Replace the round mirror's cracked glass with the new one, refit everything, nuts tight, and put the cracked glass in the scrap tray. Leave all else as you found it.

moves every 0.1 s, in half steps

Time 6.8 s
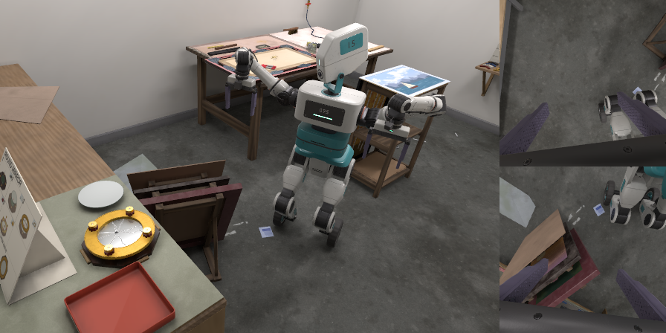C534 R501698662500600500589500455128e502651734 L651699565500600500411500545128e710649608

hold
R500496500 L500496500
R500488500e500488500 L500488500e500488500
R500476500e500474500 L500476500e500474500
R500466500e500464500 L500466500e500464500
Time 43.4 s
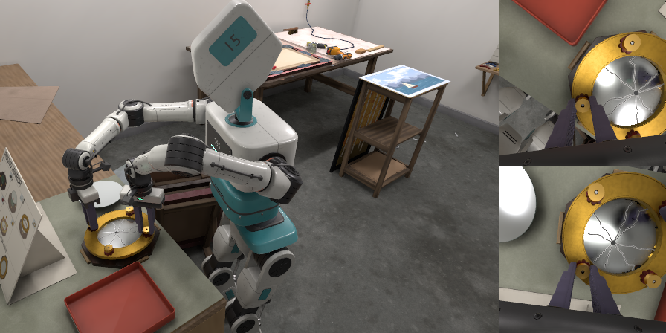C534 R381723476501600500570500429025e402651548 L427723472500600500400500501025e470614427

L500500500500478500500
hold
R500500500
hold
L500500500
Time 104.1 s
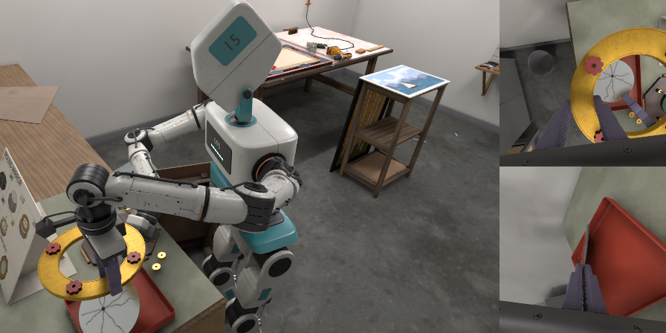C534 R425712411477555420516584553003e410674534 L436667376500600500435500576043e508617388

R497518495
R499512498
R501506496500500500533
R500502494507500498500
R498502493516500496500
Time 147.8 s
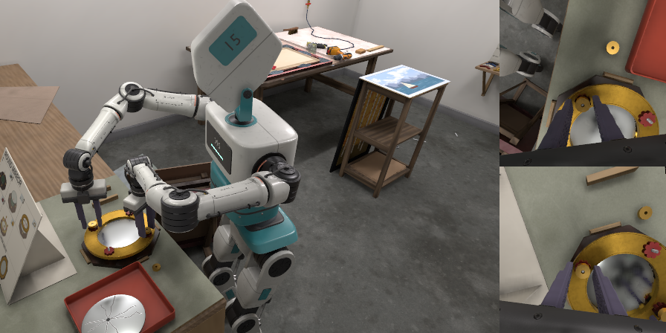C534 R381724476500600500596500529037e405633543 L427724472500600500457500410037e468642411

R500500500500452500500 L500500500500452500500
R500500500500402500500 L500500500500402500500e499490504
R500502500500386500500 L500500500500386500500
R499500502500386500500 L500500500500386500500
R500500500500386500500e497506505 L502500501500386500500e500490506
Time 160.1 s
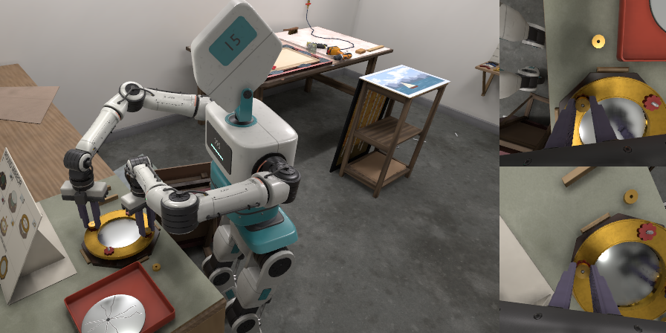C534 R381724476500600500600500502026e405633543 L427724472500600499435499424026e468644411

hold
hold
hold
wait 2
R500492500 L501492498
R499484502500498500500 L501484498500498500500e502482501
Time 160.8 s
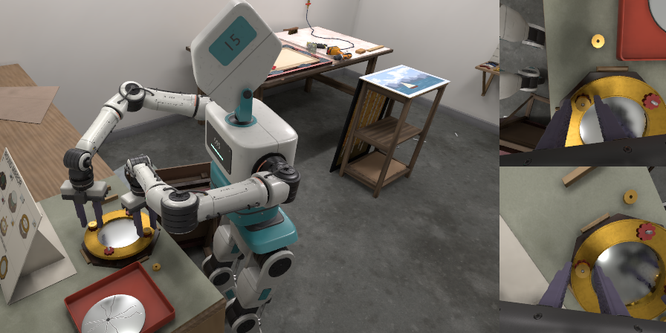C534 R381723476500600500600500502042e405632543 L427723472500600499434499425042e468643411

R502476507500488500500 L503476495500486500500e505482495
R506472516500472500500 L505474489500468500500e509484490
R509480527500446500500 L509480480500446500500e515484481
R513490538500426500500 L513488473500426500500e518486478
R517494544500416500500 L515494467500414500500e521486476
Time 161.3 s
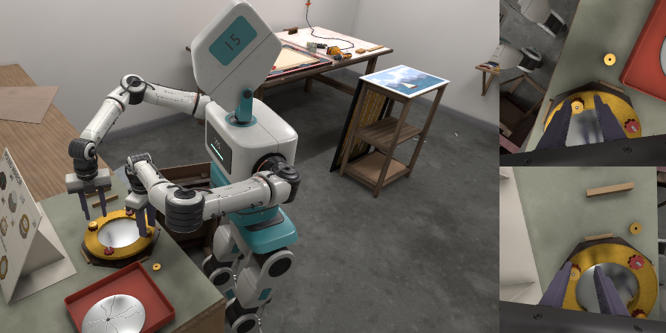C534 R383718482500600499592500540042e405629551 L429718468500600499469499405042e471639407

R517496546500410500500 L517496465500408500500
R517498546502408501500 L517496465500408500500
R519498546502410499500e500498546 L515496465500408500500
R519498546501410498500e502498548 L515500465500408500500
R519500544500408500500 L517500467500408500500
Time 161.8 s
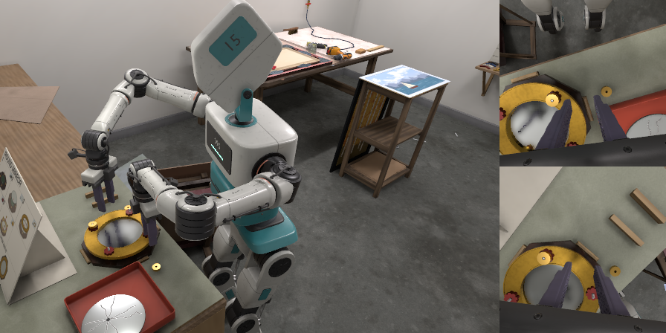C534 R388718495500600500529500596042e404629566 L434717458499600500553500415042e478636400

R522502543500408500500 L517502467500408500500e524486481
R524502543502410501500 L515504465500406500500
R526502544502410501500 L515502465500406500500
R526504542500408500500 L515502465500408500500
R526504542501408498500 L514506469500408500500e522492485
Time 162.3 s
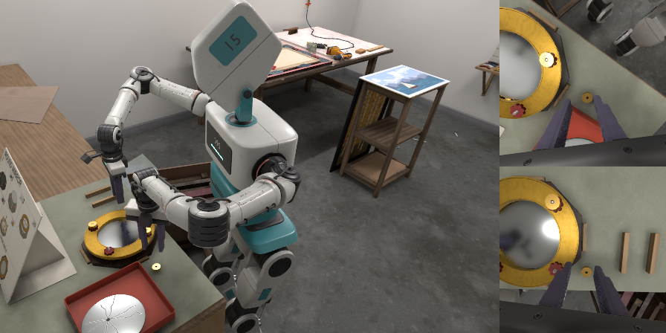C534 R395718508500600499437500578042e406631579 L439718448499600500600501497042e486635393

R525506540501410498500 L513510474501408498500e517492490
R519512532500410500500 L508516484501408498500e507498496
R513520522502410501500 L504522491498408499500
R506526510502412501500e499510504 L501524496498412499500
R503530503500418500500e497510495 L500524500500418500500
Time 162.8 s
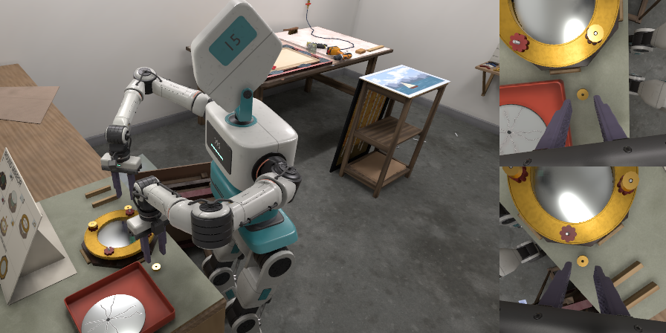C534 R399722514500600500401500512042e407635586 L440723445500600499573500569042e488634392

R502524501500438500500 L500518500500438500500
R500516500500462500500 L500512500500460500500
R498506499500482500500 L500506500500480500500
hold
R500500500
hold
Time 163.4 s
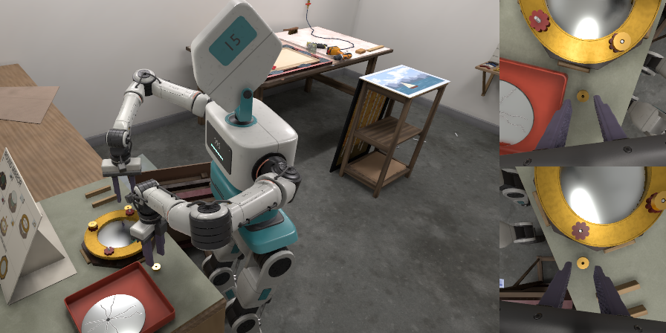C534 R399726514500600500402500479042e406636586 L440726445500600499545500589042e488635392

R500502500 L500502500
R500508500 L500508500
R500518500 L500518500501500502500
R501530498 L499532502
R501538498 L500540500
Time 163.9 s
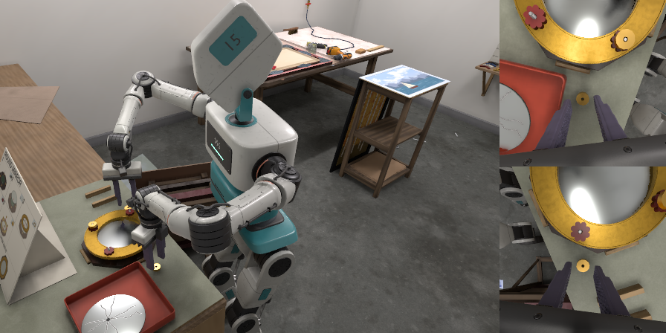C534 R399731514500600500402500479042e406638585 L440731445500600500545500589042e487638392

R500538500 L498538499
R500532500 L500532500
R501522498 L500522500e495506503
R500512500500500500460 L500514500500500500460e498500501
R499506502500500500460 L498504499500500500460
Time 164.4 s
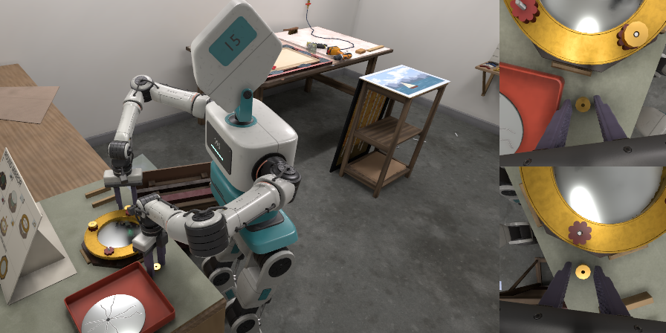C534 R399737514500600500402500479042e405642583 L440737445499600500545500589042e486641392

R500502500500500500460 L500502500500500500460
R500500500500500500473
hold
L500500500500500500474
R502498501 L500498500
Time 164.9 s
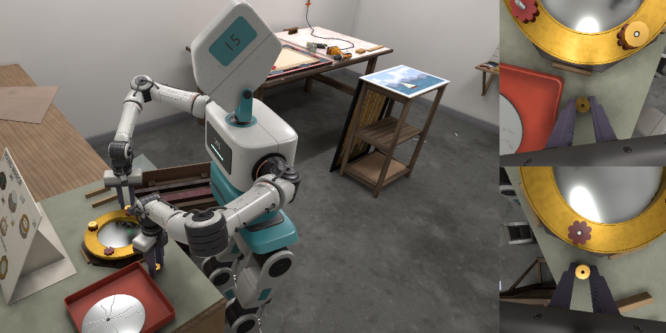C534 R399738514500600500402500479025e405642583 L440738445499600500545500589025e486641392

R502492501500498500500 L500492500
R500484500500494500500 L500482500500496500500
R498474499500478500500 L500466500500478500500
R500464500500460500500e504482507 L498452501500458500500
R500460500500436500500e505478505 L489444503500436500500
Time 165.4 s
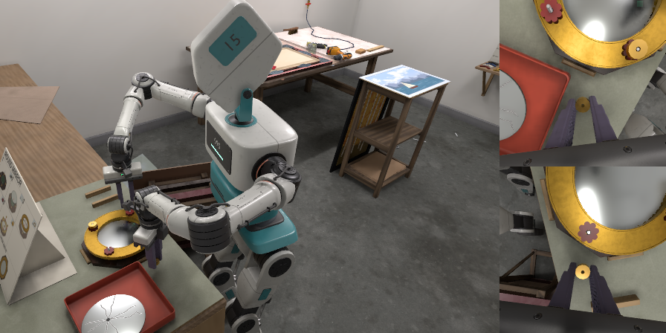C534 R399731514500600500410500457025e406639585 L440729445499600500524500597025e487638392

R501460498500418500500e505482505 L479448503501418498500
R502462494500410500500e502488499 L459458506501410498500
R505464489502408501500e500488494 L444468510500408500500
R508468479500408500500e498488485 L437476510499408502500
R511474474501406498500e495490478 L437482510499408502500
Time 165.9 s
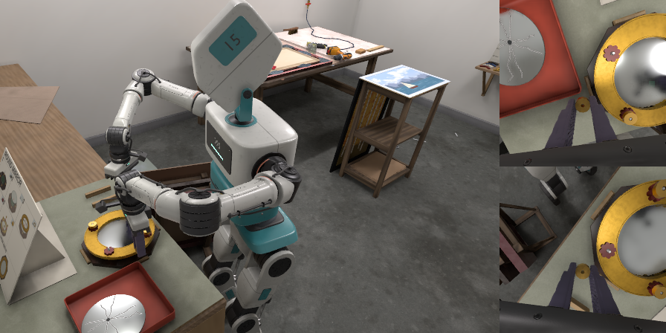C534 R400721511500600500475500403025e406635584 L426719447500600500441500581025e481632398

R511478472500406500500e494496476 L442488510501408502500
R513484473500408500500e494496476 L448494507501406502500
R513492473500408500500e494498476 L453500506499406502500
R510498476500406500500e494504476 L455502507499408502500
R510502478500406500500e494506482 L457504507500408500500
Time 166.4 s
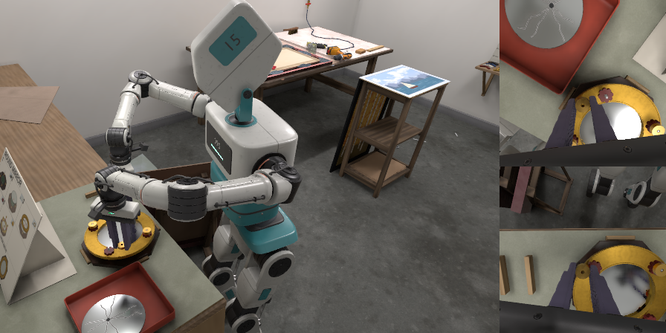C534 R404718503501600500560500420025e404635577 L413718449500600500400500504025e473631408

R510504478499408502500e495506480 L457504507502408501500
R508504477499412502500e495504478 L459502508499410502500
R509504480500418500500e495506478 L461502506499418502500
R508502486498438499500e497504487 L470502504499438502500
R504502491498460499500 L483502502499460502500
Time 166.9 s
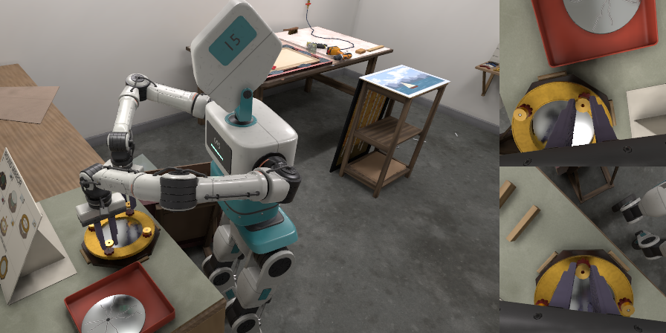C534 R406719499500600500597500476025e403636572 L403719451500600500420500440025e467632416

R502500494500480500500 L492500500499480502500
hold
hold
R499500502500500500500
hold
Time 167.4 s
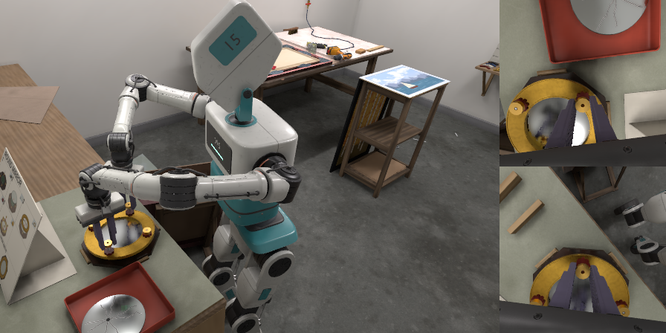C534 R406719498500600500599500485025e403636571 L402719451499600500426499433025e466632417

hold
L500500500501498498500
R500500500500498500500 L500502500
R500502500 L499504502501496498500
R500506500 L500506500500496500500
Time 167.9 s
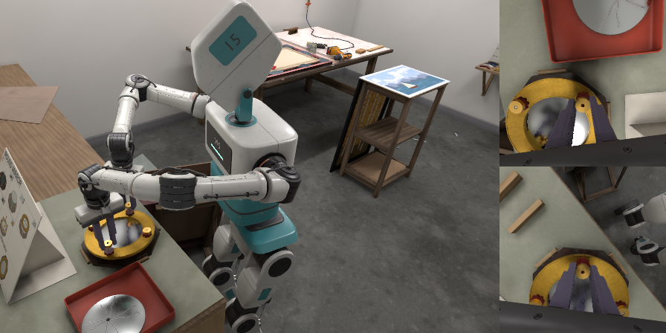C534 R406720498500600500599500486025e403636572 L402720451501600500428501431025e466633417

R500508500 L500508500
R502510501 L500510500
R500512500 L500512500
R500512500 L500512500
R500510500 L500512500
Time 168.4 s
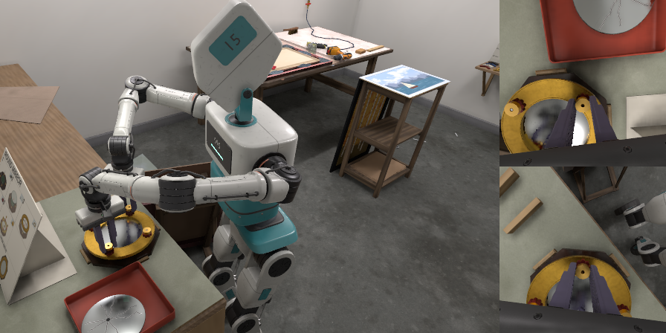C534 R406723498500600500599500486025e403638571 L402722451500600500428500431025e466634417

R500506500499506502500 L500508500500506500500
R500502500499546502500 L500504500500546500500e500502500
R500500500500590500500 L499500502500590500500
R500500500500608500500 L500500500500608500500
R500500500500610500500e502490499 L500500500502610501500e500512492
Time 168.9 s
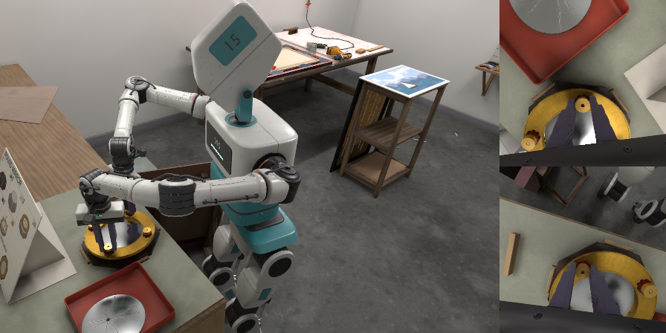C534 R406724498500600500569500428025e403638571 L402723451500600500400500490025e466637417

R500500500500610500500 L500500500500610500500
R500500500500610500500 L500500500500610500500
R500500500498610499500e502492501 L500500500501610498500e501510496
R500500500498610499500 L500500500500610500500
R500500500500610500500 L500500500500610500500e501508496
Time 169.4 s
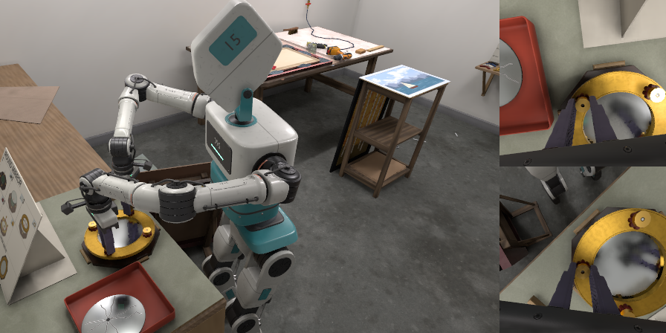C534 R406724498500600500482500402025e403636570 L402724451500600500434500575025e466640415

R500500500498610499500 L500500500501610498500
R500500500498612499500 L500500500501610498500e500508500
R500500500498612499500e502490499 L499500502500612500500
R500500500498610499500 L499500502500612500500
R500500500500610500500 L499500502502610501500
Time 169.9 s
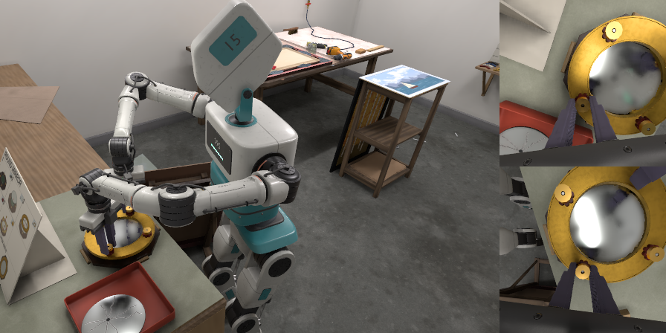C534 R406724498500600500402500478025e403634570 L402724451500600500543500590025e466642415

R500500500498610499500 L499500502502610501500e501508496
R500500500498610499500 L499500502500612500500
R500500500500612500500e503484497 L499500502501612498500
R500500500500612500500 L499500502501610498500
R500500500500610500500 L499500502502610501500e501502498
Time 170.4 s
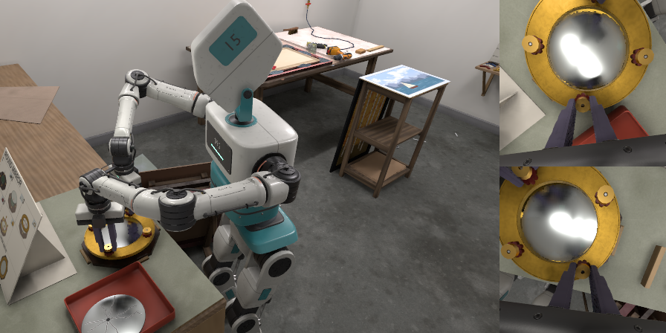C534 R406724498500600500433500575025e404631569 L402724451500600499600500507025e466645414

R500500500501610498500 L499500502502610501500
R500500500498612499500 L499500502501612498500
R500500500498612499500e503488495 L499500502501612498500e502506501
R500500500499610498500 L499500502502610501500
R500500500499610498500 L501500502502610501500
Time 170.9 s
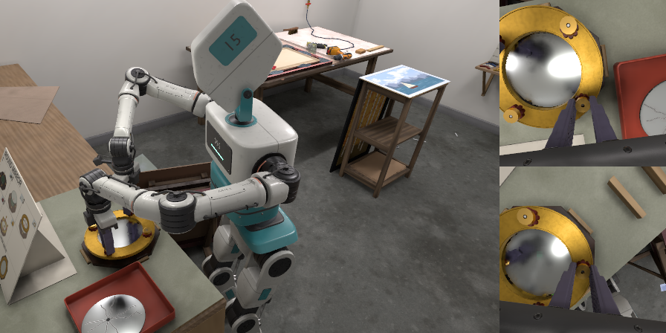C534 R406724498500600500532500595025e404629568 L402724451500600500555500416025e466646414

R500500500498610499500 L501500502500612500500e503502497
R500500500500604500500 L501500502502604499500
R500500500500564500500 L499500502502564499500
R500500500500522500500
hold
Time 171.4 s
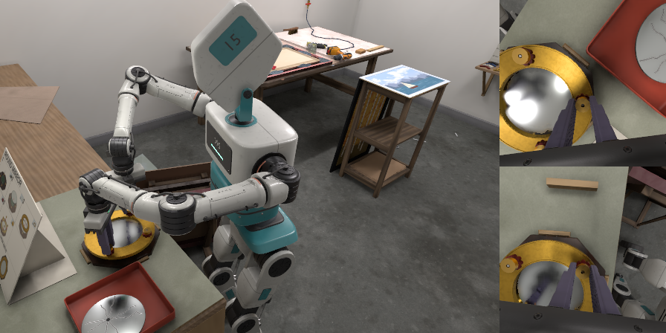C534 R406724498500600500581500559025e405627567 L402724451500600500497500400025e466647414

L501500502500500500500
hold
hold
R500500500500500500512 L499500502500500500511
hold
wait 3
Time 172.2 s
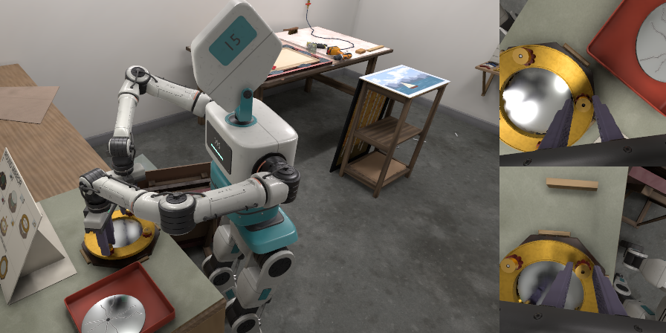C534 R406724498500600500581500559037e405627567 L402724451500600500497500400036e466647414

hold
R500500500500492500500 L501502498500492500500
R500500500500452500500e500500500 L501500498500452500500e501494498
R499500502500408500500 L501500498500408500500
R500500500500390500500 L500500500500390500500e499490502
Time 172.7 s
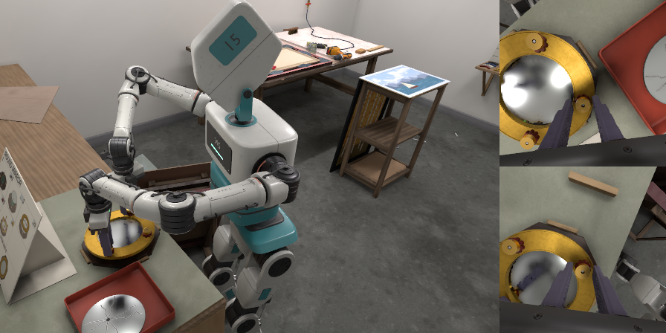C534 R406724498500600500563500578037e405628568 L402724451500600500522500402036e466647414

R500500500500386500500 L500500500500386500500
R498498499499386502500 L500498500500386500500
R500500500499386502500e499506504 L500500500500386500500
R500500500500386500500 L500500500500386500500e497492503
R500500500500386500500 L500500500498386499500
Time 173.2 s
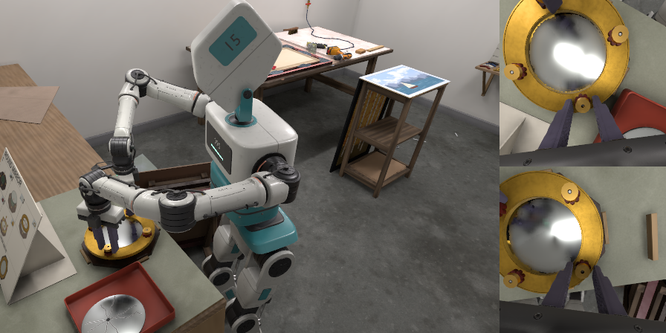C534 R406724498500600500451500587037e404631569 L402724451500600500599500485036e466645414

R500500500500386500500 L500500500498386499500
R500500500500386500500 L502500501500386500500e499488502
R500500500500388500500 L500500500500386500500
R500500500500388500500e499504502 L500498500500386500500
R500500500500386500500 L500500500500386500500
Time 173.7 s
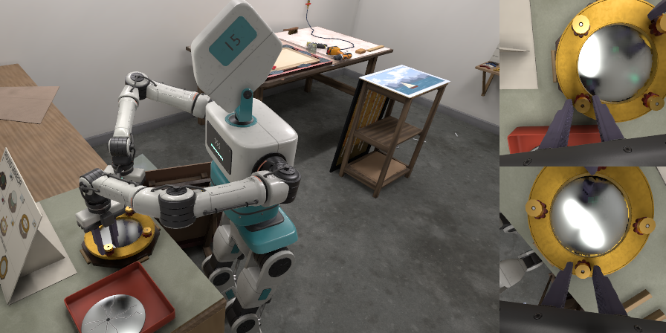C534 R406724498500600500400500497037e403634570 L402724451500600500559500581036e466643414

R500500500499386502500 L500500500500386500500e502490501
R500500500499386502500 L500500500500386500500
R500500500500386500500 L500498500500386500500
R500500500502386501500e500504500 L500500500500386500500e499488504
R500500500502386501500 L500500500500388500500
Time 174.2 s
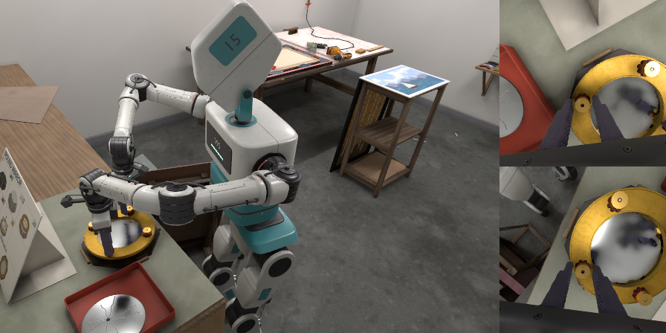C534 R406724498500600500457500410037e403636571 L402724451500600500455500589036e466640415

R500500500500386500500 L500500500500388500500
R499500502500386500500e499504502 L500500500500386500500e498486506
R500500500500386500500 L500500500500386500500
R501500498500386500500 L500498500500386500500
R500500500499386502500 L501500498500386500500e501486504
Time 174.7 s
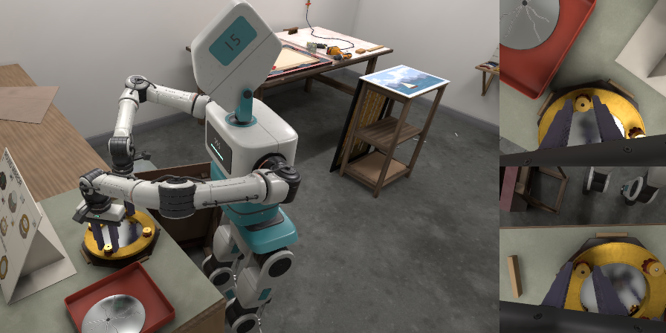C534 R406723498500600500560499420037e403638571 L402724451500600500400500502036e466638416

R499500502499394502463 L500500500500394500463
R500500500502434501500 L499500502500434500500
R500500500502478501500 L500500500500476500500
R500500500500496500500 L501500498
hold
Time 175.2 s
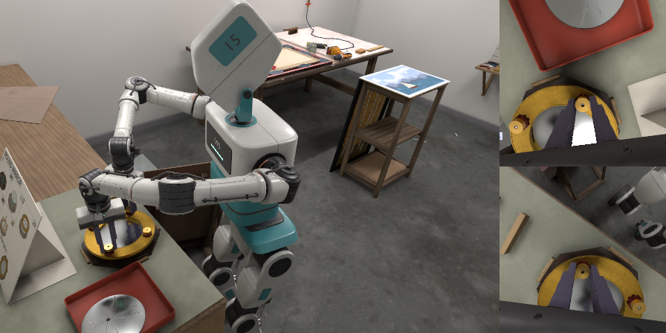C534 R406723498500600500592500461025e403639571 L402724451500600500412500452026e465636417

R500500500500502500500
R500500500500510500500 L500500500500510500500
R500500500500550500500e501490496 L500500500500550500500
R500500500500592500500 L500500500500592500500
R500500500500610500500 L500500500500610500500e501508496
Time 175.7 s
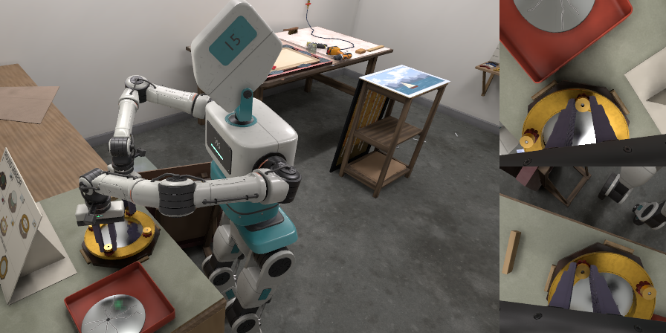C534 R406724498500600500571500430025e403637571 L402724451500600500401500487025e466637417

R500500500500614500500 L500500500500614500500
R500500500500614500500e501492496 L500500500500614500500
R500500500500614500500 L500500500502614501500
R500500500498614499500 L500500500502614501500e502508494
R500500500498614499500 L500500500500614500500
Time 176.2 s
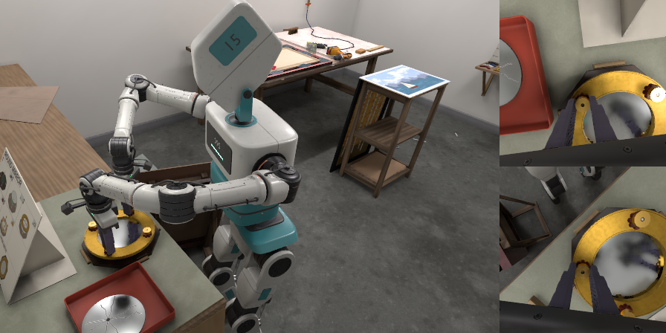C534 R406724498500600500471500404025e403636570 L402724451500600500443500582025e466640415

R499500502500614500500e502488501 L500500500500614500500
R499500502500614500500 L498500499500614500500
R499500502500614500500 L500500500500614500500e501506498
R499500502498614499500 L499500502500614500500
R499500502498614499500e502490499 L499500502500614500500
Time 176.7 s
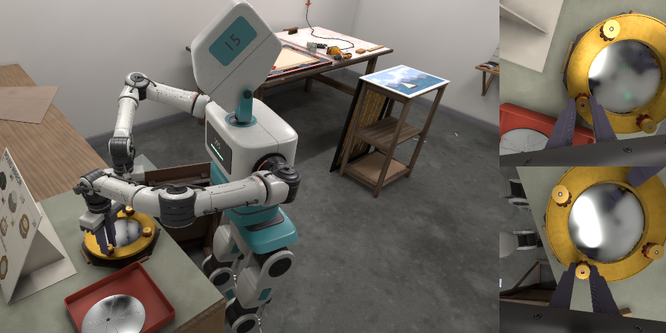C534 R406724498500600500404500471025e403634570 L402724451500600500536500593025e466642414

R499500502500614500500 L499500502501614498500
R499500502500614500500 L499500502501614498500e499504502
R499500502500614500500 L499500502502614501500
R499500502500614500500e503486497 L499500502502614501500
R500500500500614500500 L499500502501614498500
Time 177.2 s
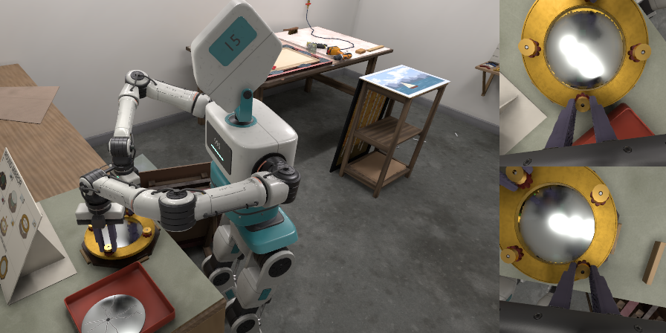C534 R406724498500600500438500579025e404631569 L402724451500600500600500500025e466645414

R500500500501614498500 L499500502501614498500e499502502
R500500500499614498500 L501500502501614498500
R500500500498614499500 L501500502500614500500
R500500500500614500500e503486495 L501500502500614500500e501506498
R500500500500614500500 L501500502501614498500
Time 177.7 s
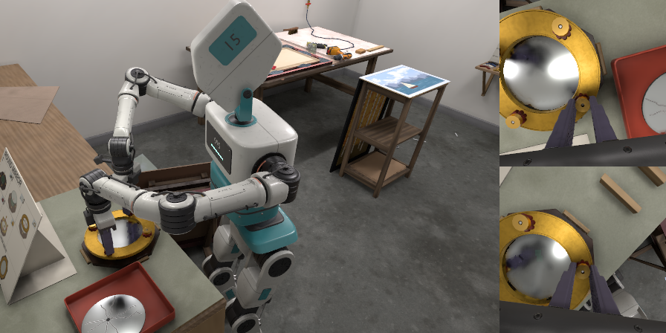C534 R406724498500600500541500591025e404628568 L402724451500600500546500411025e466646413

R500500500500606500512 L501500502501606498511
R500500500500566500500 L501500502501566498500
hold
L502500501500504500500
R500500500500500500500 L501500498500500500500
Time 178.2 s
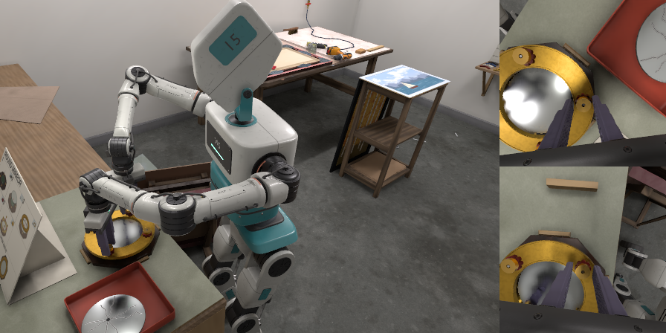C534 R406724498500600500581500559037e405627567 L402724451500600500496500400036e466648414

L501500498
Le499490502
hold
hold
hold
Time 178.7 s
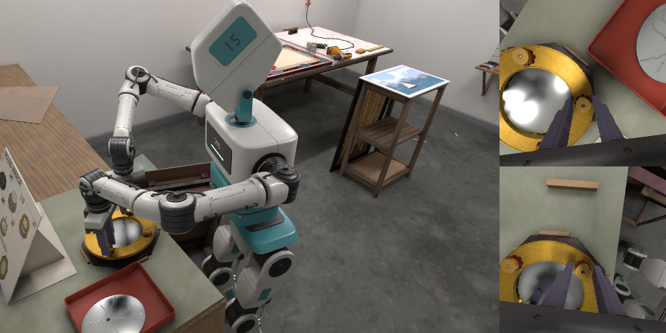C534 R406724498500600500581500559037e405627567 L402724451500600500497500400036e466646414

hold
R500500500500452500500e499500502 L500500500500452500500
R500500500500404500500 L500500500500404500500
R500500500500388500500 L500500500500388500500
R500502500500386500500 L500500500500386500500
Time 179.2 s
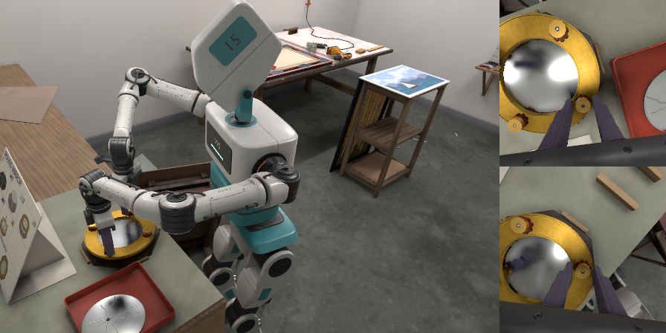C534 R406724498500600500535500594037e404629568 L402724451500600500552500414036e466646414

R500500500499386502500e499508504 L500500500500386500500e498492499
R502500501500386500500 L500500500500386500500
R500500500500386500500 L500500500498386499500
R498500499500386500500e499508504 L500500500498386499500e498492501
R499500502500386500500 L500500500500386500500
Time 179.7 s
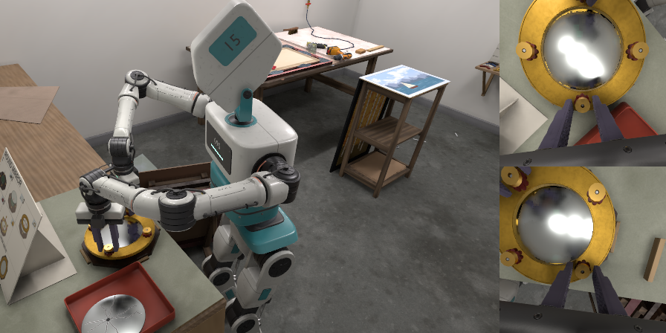C534 R406724498500600500425500567037e404632569 L402724451500600500598500517036e466645414

R500500500500386500500 L500500500500386500500e502490501
R500500500500386500500 L500500500500386500500
R500500500500386500500 L498498499500386500500
R500500500500386500500e499504502 L500500500500386500500e497490503
R500500500500386500500 L500500500500386500500
